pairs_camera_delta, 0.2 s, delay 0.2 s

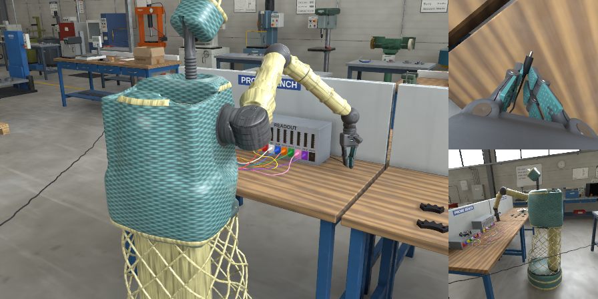R 614 64 2037, 3 97 23, -99 5 -9, 13. Base. Camera 774, -2 -95 -32

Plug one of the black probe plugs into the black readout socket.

position x=-21 y=+14 z=-79 rotation rx=-0.2 ry=+4.5 rz=+1.3 grip=-12 | base forward=+0 left=+0 turn_left=+0.0
